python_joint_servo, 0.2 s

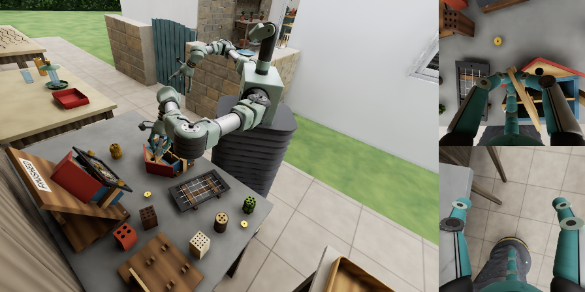R joints 106 63 -100 127 -139 99 -1, 493 -317 199, 46 -10 -88, -73 -60 -31, 142, tips 0 -82 147, 71 41 147, -71 41 147. L joints 96 58 -94 126 -150 131 3, 429 343 153, 14 34 -93, 96 -28 5, 2, tips 0 14 146, 5 -4 145, -5 -4 146. Torso joints 355. Base. Camera 179 963 738, -1 -78 -63, -99 -8 11
right.servo_j([1.858, 1.096, -1.751, 2.209, -2.428, 1.722, -0.018])
right.gripper.move(0.142)
right.move_thumb(0.000, -0.082, 0.147)
right.move_index(0.071, 0.041, 0.147)
right.move_middle(-0.071, 0.041, 0.147)
left.servo_j([1.667, 1.011, -1.637, 2.199, -2.624, 2.283, 0.048])
left.gripper.move(0.002)
left.move_thumb(0.000, 0.014, 0.146)
left.move_index(0.005, -0.004, 0.145)
left.move_middle(-0.005, -0.004, 0.146)
torso.move(0.355)
base.move(0.000, 0.000, 0.000)

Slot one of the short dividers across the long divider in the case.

right.servo_j([1.859, 1.097, -1.750, 2.210, -2.426, 1.724, -0.019])
left.servo_j([1.704, 0.787, -1.716, 2.179, -2.613, 2.223, 0.089])
left.gripper.move(0.020)
left.move_thumb(0.000, -0.008, 0.133)
left.move_index(-0.019, 0.011, 0.124)
left.move_middle(0.020, 0.012, 0.123)
torso.move(0.354)
